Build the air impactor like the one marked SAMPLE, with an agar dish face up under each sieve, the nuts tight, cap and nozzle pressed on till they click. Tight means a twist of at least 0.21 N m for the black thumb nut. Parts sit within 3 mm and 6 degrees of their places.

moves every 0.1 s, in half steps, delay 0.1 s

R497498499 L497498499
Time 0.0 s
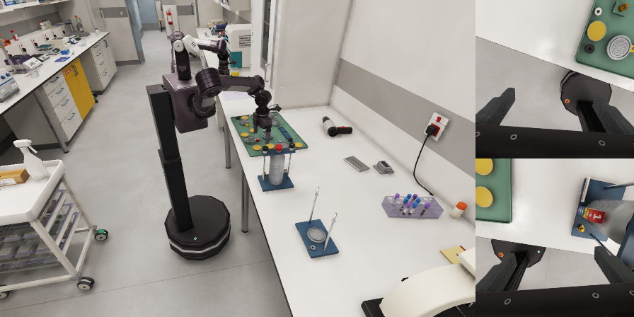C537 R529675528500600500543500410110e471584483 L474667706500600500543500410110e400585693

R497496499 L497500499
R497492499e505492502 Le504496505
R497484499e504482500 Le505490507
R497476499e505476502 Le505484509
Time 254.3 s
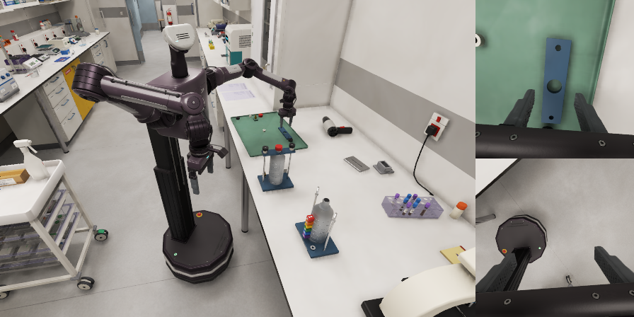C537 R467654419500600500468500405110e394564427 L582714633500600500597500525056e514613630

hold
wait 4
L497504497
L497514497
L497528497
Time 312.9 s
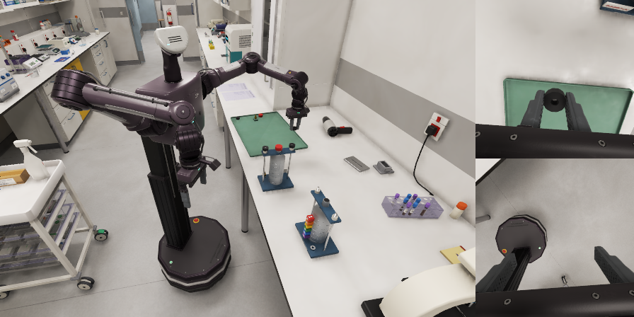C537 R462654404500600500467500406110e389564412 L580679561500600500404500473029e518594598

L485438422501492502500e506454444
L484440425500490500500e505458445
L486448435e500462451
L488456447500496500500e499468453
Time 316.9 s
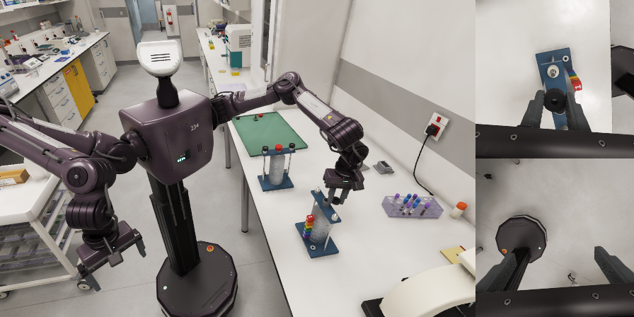C537 R424654336500600500432500427110e360564373 L583663399499600501400499508029e545583465

L500516483
L501514502
hold
L498502505
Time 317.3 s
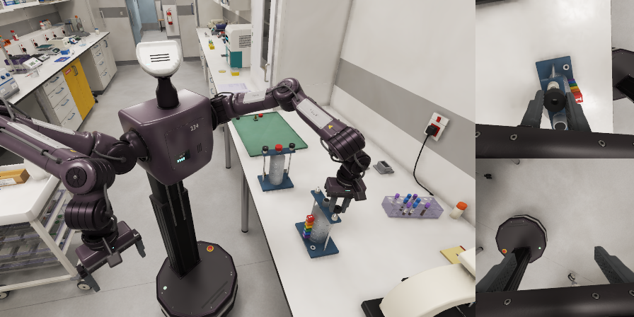C537 R423654336500600500432500427110e359564373 L583666395499600500400499508029e543586458

hold
hold
L501504504
L504510505
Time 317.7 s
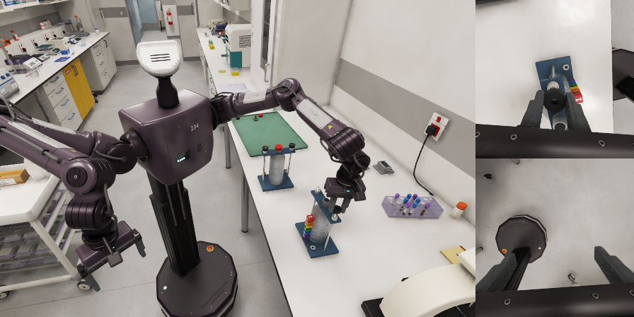C537 R423654336500600501432500427110e360564373 L583667395499600500400499508029e544587458

L502514506
L500514504
L500512504
L499512503
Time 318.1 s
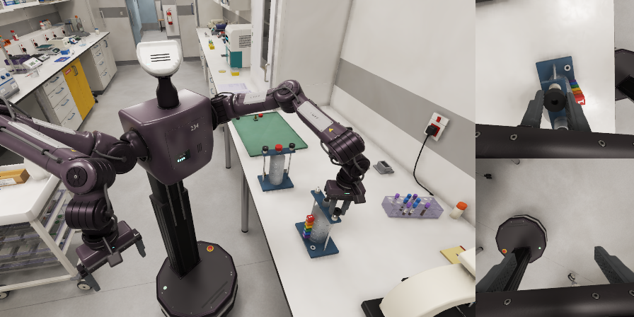C537 R423654336500600500432500427110e360564373 L584670395499600500400499508029e544588458

L497512503
L497510503
L499504503
hold
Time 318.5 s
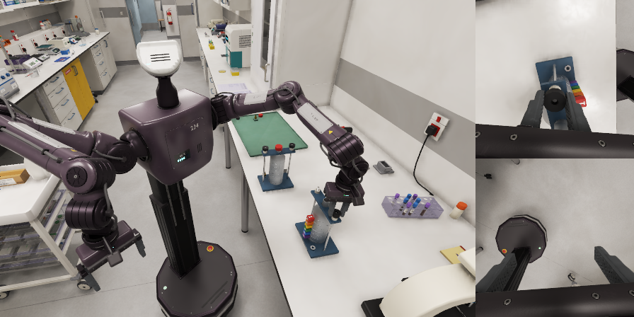C537 R423654336500600500432500427110e360564373 L584672395500600500400500508029e545589459

hold
hold
L499504503500544500500
L499504503500590500500e488484490
L499504503498604501500
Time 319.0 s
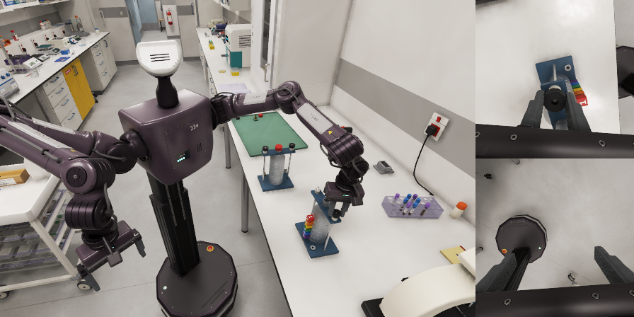C537 R423654336500600500432500427110e360564373 L584672395500600500405500530029e543587458

L499504503498606501500e495494491
L499504503500606500500e499504492
L499504503500606500500e500506494
L499504503498606501500e501508491
